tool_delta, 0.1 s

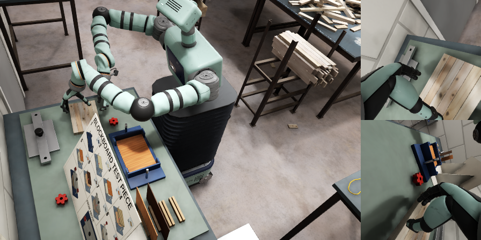R -241 952 910, -36 91 -19, 47 0 -88, 42, tips 13 13 104, 18 67 105, 4 69 105. L -324 909 841, 31 95 -4, 94 -30 17, 81, tips 13 10 103, 18 -89 104, 3 -89 106. Base. Camera 1830, 10 74 67, 99 -14 0

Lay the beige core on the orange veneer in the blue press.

R500501500500500500504t500496500i500502500m500500500 L510487518500514483500t500500501i500500500m500500500 B500500500
